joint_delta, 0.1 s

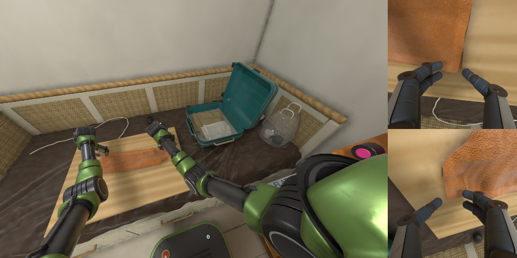R joints -24 38 65 -32 -107 -64, 672 -8 60, 21 16 -96, 10 98 18, 38, tips 0 -28 145, 12 27 147, -12 27 147. L joints 13 46 49 -28 -78 -107, 743 406 64, 11 -15 -98, 15 98 -13, 36, tips 0 27 145, 12 -26 147, -12 -26 147. Torso joints 308. Base. Head -18 46. Camera 111 -23 793, 66 -21 -72, -31 -95 0

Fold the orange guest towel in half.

R485520438478504528499t500500500i500500500m500501500 L481501472454512529501t500500500i500500500m500500500 B500500500
